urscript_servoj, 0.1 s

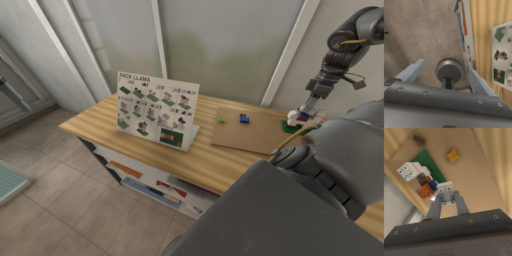R joints 22 133 -53 94 -63 38 61, 164 -737 171, 0 0 -100, -24 97 0, 31. L joints 135 -5 -147 51 -82 70 126, 608 170 302, 0 0 -100, 0 -100 0, 110. Torso joints 607. Base. Head -39 43. Camera 114 -52 488, 57 -46 -68, -63 -78 0
servoj([0.3803, 2.3271, -0.9201, 1.6350, -1.1029, 0.6645, 1.0731]) # right
rq_move(184) # right
servoj([2.3530, -0.0807, -2.5611, 0.8915, -1.4317, 1.2184, 2.1984]) # left
rq_move(0) # left
set_torso([0.607])
set_base([0.000, 0.000, 0.0000])
set_head([-0.6827, 0.7501])

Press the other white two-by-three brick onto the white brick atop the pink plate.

servoj([0.2943, 2.2959, -1.0205, 1.4283, -1.0374, 0.7678, 0.7592]) # right
rq_move(254) # right
servoj([2.3522, -0.0787, -2.5551, 0.8931, -1.4338, 1.2128, 2.1994]) # left
set_base([0.000, 0.000, 0.0001])
set_head([-0.6798, 0.7498])
